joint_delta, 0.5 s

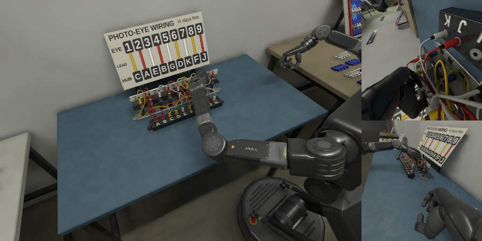R joints 83 75 -65 103 119 -69 0, 434 -269 163, -27 38 -88, 82 58 0, 9, tips 17 30 106, 18 64 107, 6 44 74, -10 40 66, -21 39 60. L joints 72 32 -56 70 90 -33 -102, 737 134 131, 92 -7 -39, 7 100 -1, 2, tips 18 -34 106, 19 -57 108, 7 -45 62, -10 -44 56, -22 -42 50. Torso joints 243. Base. Camera 31 711 785, 57 -37 -74, -59 -80 -6

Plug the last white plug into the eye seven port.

R500499500499500500500500t500500500i500499500m500500500r500500500l500500500 L483494516489526507473498t501489495i502511494m500500500r500500500l500500500 B500500500
